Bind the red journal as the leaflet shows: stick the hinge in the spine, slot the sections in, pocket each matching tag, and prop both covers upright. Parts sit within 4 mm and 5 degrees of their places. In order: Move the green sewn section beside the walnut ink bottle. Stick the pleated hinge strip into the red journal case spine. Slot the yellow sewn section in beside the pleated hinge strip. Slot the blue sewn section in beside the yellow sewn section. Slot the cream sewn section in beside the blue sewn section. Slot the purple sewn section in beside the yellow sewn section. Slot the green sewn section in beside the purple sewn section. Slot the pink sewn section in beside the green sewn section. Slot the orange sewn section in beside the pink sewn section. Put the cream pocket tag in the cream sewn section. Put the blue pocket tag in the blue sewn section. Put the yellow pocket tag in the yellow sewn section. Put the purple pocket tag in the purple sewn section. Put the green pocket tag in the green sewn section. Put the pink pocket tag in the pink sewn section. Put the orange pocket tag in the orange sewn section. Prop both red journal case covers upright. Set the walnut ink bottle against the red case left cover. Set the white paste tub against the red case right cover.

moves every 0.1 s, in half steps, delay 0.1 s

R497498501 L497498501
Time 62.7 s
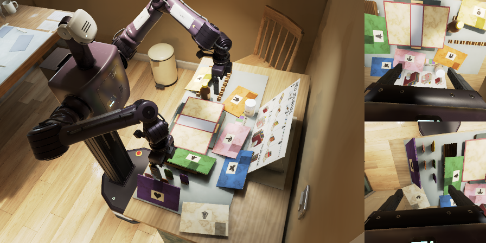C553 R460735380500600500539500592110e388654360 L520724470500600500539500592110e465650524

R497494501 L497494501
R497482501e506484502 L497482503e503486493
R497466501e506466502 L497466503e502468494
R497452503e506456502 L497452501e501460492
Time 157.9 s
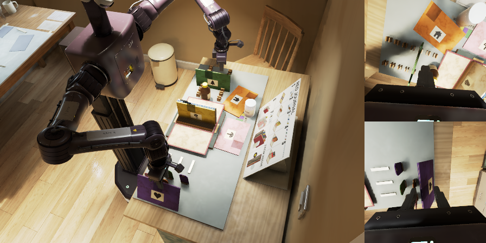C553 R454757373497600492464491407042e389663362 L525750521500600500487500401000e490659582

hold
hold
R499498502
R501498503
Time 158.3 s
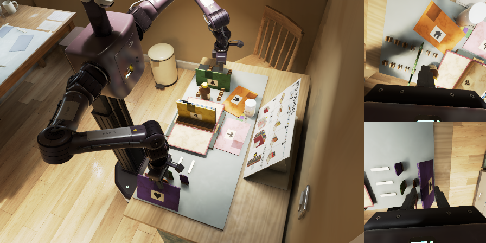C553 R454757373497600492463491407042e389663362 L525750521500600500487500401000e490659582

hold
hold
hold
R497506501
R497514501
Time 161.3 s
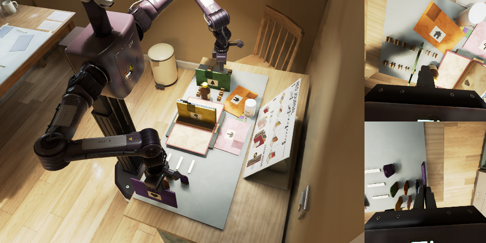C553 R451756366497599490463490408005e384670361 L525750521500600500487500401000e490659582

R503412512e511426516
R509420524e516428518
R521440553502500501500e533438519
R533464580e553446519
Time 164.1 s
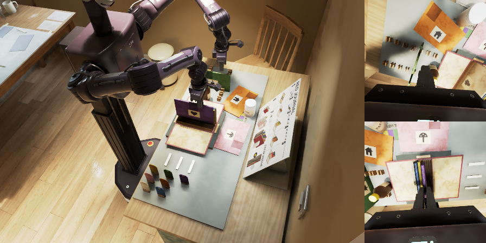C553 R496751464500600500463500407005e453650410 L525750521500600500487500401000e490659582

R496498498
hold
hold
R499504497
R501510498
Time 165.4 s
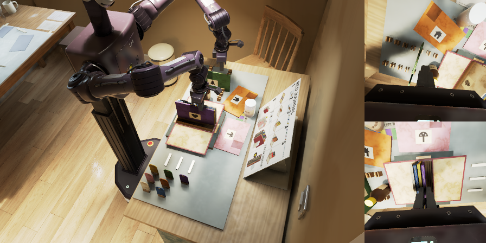C553 R496756464500600500462500407005e455653411 L525750521500600500487500401000e490659582

R497498497500500500510
R497498497500500500509
hold
hold
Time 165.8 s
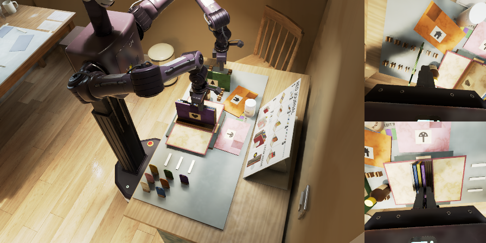C553 R496756464500600501462501407005e455653410 L525750521500600500487500401000e490659582

hold
hold
R497498501 L496498500500498500526
R497486501 L496498500500488500500
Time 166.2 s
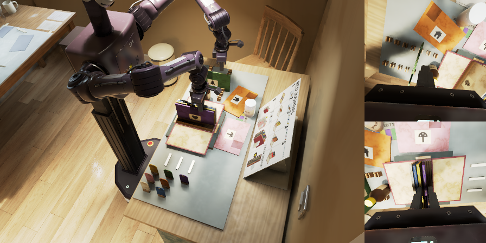C553 R496756464500600500462500407014e455653411 L525750521500600500487500401000e490659582

R495474496 L495500502500474500500
R490470474 L493502506501452498500
R485474448 L491502507501432498500
R479486421e466482448 L488502508500422500500
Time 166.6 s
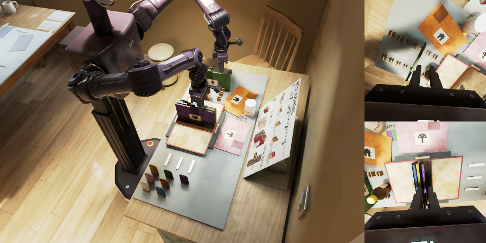C553 R496752462500600500462500407014e453651408 L525751522500600500509500400026e489660583

R473496401 L488502508500416500500
R471498396 L490504509502414501500e498506506
R474498399 L490504509501414503500e498504504
R479500421 L489502510499414502500e497510507
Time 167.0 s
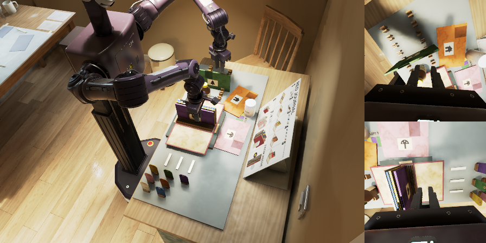C553 R491750442500600500462500407014e443648394 L523752524500600500566501425026e488663586

R485500448 L488504512500414500500e496512509
R491500476 L490504513500414500500e497512507
R496498494 L491504511499414502500e495508507
L492504509499414502500
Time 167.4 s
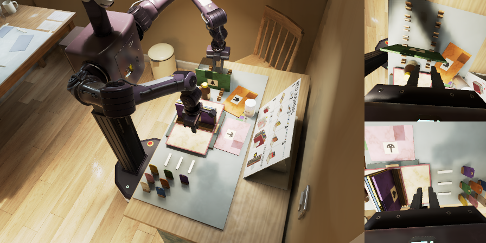C553 R488750429500600500462500407014e436647387 L521753527499600500598501482026e486665589

L490502509500414500500
L488504508500416500500
L488504508499416502500
L489504510499414502500e495506507
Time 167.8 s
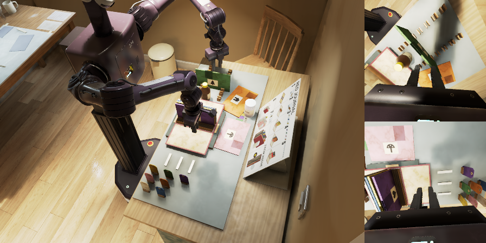C553 R488750429500600500462500407014e436647387 L520754529499600498589502546026e484668592

L492502509499416502500e495504507
L492502508499434502500e497506503
L494502504500454500500e496502505
L496498500500476500500
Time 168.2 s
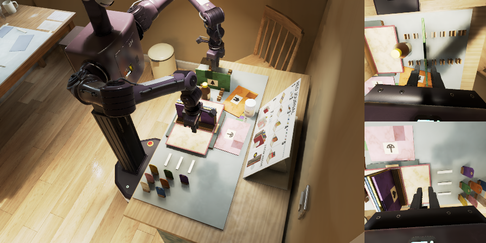C553 R488750430500600500462500407014e436647387 L518755531499600497547503588026e482670594

L496498500500492500500
L496498498
hold
hold
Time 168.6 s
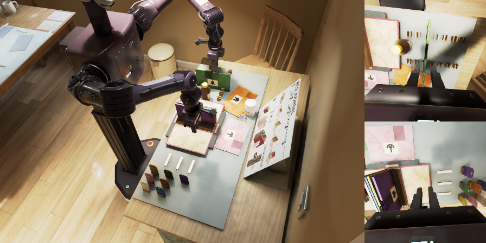C553 R488750429500600500462500407014e436647387 L518755531499600497537503593026e481670595

L498502499
L498508499
L496516498
L496524498
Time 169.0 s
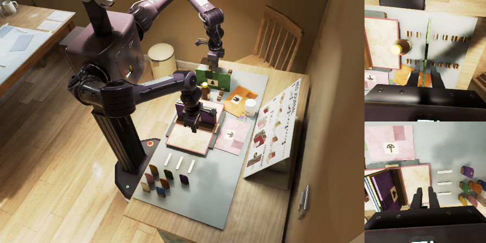C553 R488750429500600500462500407014e436647387 L518757531499600497537503593026e481670594

L498530499
L498530499503500499500
L496524498
L496514498
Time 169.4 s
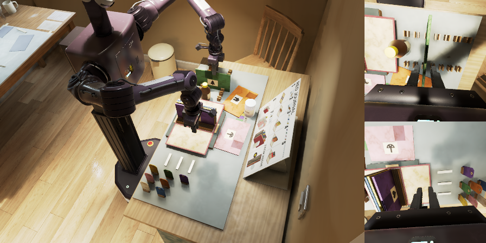C553 R488750429500600500462500407014e436647387 L518763531499600498537502593026e483671593

L496506498
hold
L498498499
L498498499500500500474
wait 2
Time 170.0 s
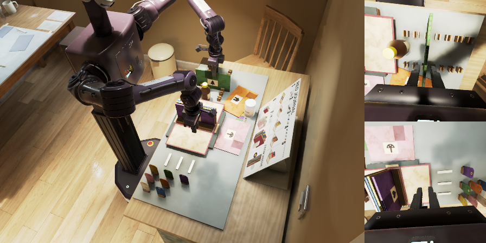C553 R488750429500600500462500407014e436647387 L518765531499600498537502593026e484672593

hold
hold
hold
hold
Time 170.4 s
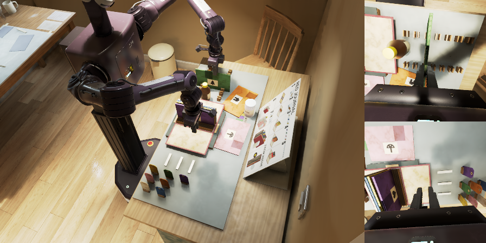C553 R488750429500600500462500407014e436647387 L518765531499600498537502593005e484672593

hold
R488500482 L497486501
R481500459 L497470501
R468498427 L496446500
R457498407e439516445 L496426498
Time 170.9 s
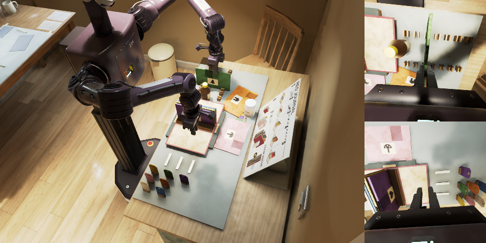C553 R487750425500600500462500407014e433647384 L518762531499600497537503593005e483672593

R461498418e448520454 L496416498e494470499
R473500442 L496414498e493452497
R484500462 L497412501500502500500e490432489
R490498483 L497402501500504500500e485420485
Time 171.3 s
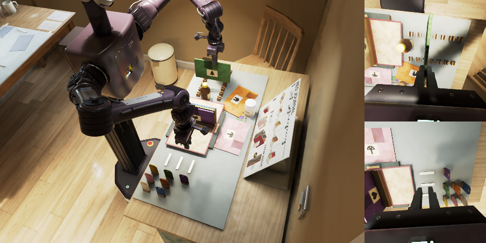C553 R479750408500600501462501407014e420650374 L518745531500600498537502593005e480665594

L497398497500506500500e481414479
L491408485500518500500e483422473
L483424473500534500500e489434469
L474448458502552501500e500448465
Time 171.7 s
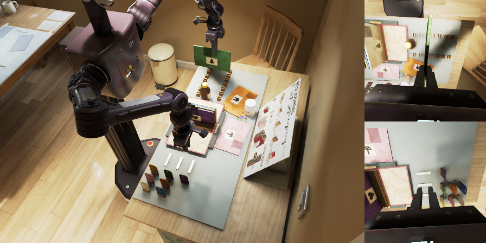C553 R478750406500600500462500407014e419650373 L517724530500600498544502590005e475648592

R499500497 L469470445502566501500e509458460
L466486437500578500500e512464457
L463494434498586499500e515468456
L461498433498588499500e514470452
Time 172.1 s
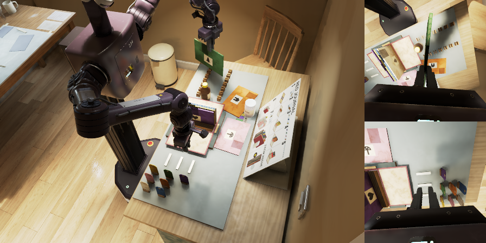C553 R479750406500600500462500407014e419650373 L511716518498600499581502558005e476638584

L459500432500588500500e514470447
L460498431498588499500e512470442
R497498501 L460498431498588499500
L461498433498588499500
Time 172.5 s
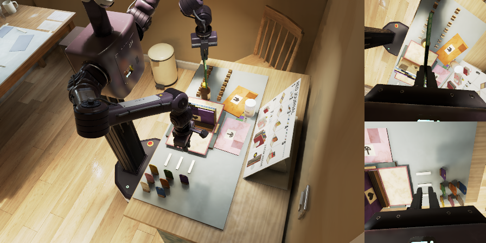C553 R479750406500600500462500407014e419650373 L503716503499600500600502493005e478631573

L461498433498588499500
L462498431498586499500e503474434
L462498431498588499500e497472431
L461498433498588499500e494478432
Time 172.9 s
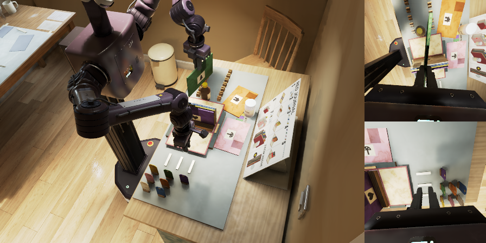C553 R479750406500600500462500407014e419650373 L495716488499600500573501432005e480626560

L461498433498588499500e494482434
L461498433498588499500e492484433
L462502436498584499500e489486434
L467518444498574499500e495494437
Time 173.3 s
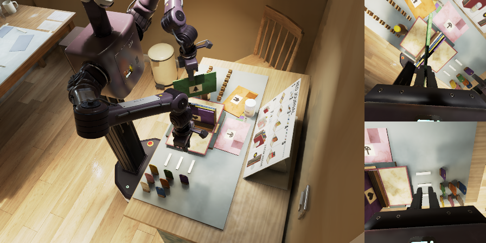C553 R478750406500600500462500407014e419650373 L487716472500600501513501401005e478621545

L473536456498560499500e504504441
L482562471499542502500e517518446
L489586484499526502500e527532448
L497600497498510499500e534542452
